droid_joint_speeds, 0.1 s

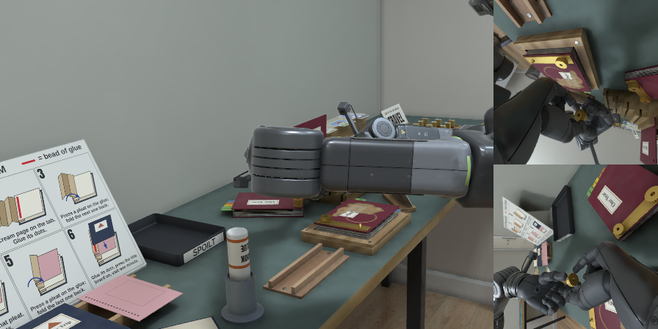R joints 63 46 -55 107 -76 39 -95, 499 -13 129, -25 97 5, 76 23 -60, 19, tips 15 23 124, 15 70 126, 7 43 74, -10 40 66, -21 39 60. L joints 110 43 -107 100 153 -47 151, 495 4 131, 25 -97 -5, 59 11 80, 9, tips 15 -30 124, 16 -64 125, 6 -45 62, -10 -43 56, -22 -42 51. Torso joints 178. Base. Camera -94 1082 495, 57 -78 -26, -82 -57 -6

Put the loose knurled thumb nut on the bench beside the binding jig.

[0.00, 0.00, 0.00, 0.00, 0.00, 0.00, 0.00, 0.89, 0.000, 0.014, 0.000, 0.000, -0.019, 0.000, 0.000, 0.000, 0.000, 0.000, 0.000, 0.000, 0.000, 0.000, 0.000, 0.00, 0.00, 0.00, 0.00, 0.00, 0.00, 0.00, 1.00, 0.000, 0.000, 0.000, 0.000, 0.000, 0.000, 0.000, 0.000, 0.000, 0.000, 0.000, 0.000, 0.000, 0.000, 0.000, 0.000, 0.000, 0.000, 0.00]
